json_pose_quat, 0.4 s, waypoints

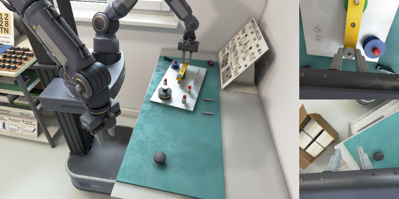R 255 -437 190, 0 0 -100, 48 88 0, 35. L 502 271 78, 0 0 -100, -99 17 0, 25. Base. Camera 461 -833 714, -12 74 -66, 99 16 0
{"right": {"position": [0.255, -0.437, 0.190], "rotation": [0.002, 0.249, 0.969, 0.002], "gripper": 0.035}, "left": {"position": [0.502, 0.271, 0.078], "rotation": [0.002, -0.645, 0.764, 0.001], "gripper": 0.025}, "base": [0.000, 0.000, 0.000]}

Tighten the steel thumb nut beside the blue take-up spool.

{"right": {"rotation": [0.001, 0.250, 0.968, 0.002]}, "left": {"position": [0.503, 0.271, 0.077], "rotation": [0.001, -0.237, 0.971, 0.001], "gripper": 0.000}}
